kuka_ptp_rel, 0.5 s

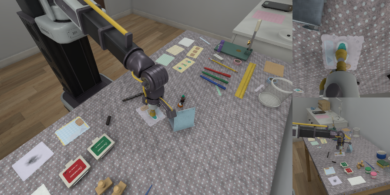R joints 9 81 114 114 0 -81 -10, 740 -112 4, 0 0 -100, 1 -100 0, 40. Torso joints 560. Camera 933 -381 490, -42 50 -76, 77 64 0

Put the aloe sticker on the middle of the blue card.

PTP_REL {A1 -0.20, A2 0.82, A3 -7.1, A4 -7.1, A5 0.01, A6 2.46, A7 0.23}
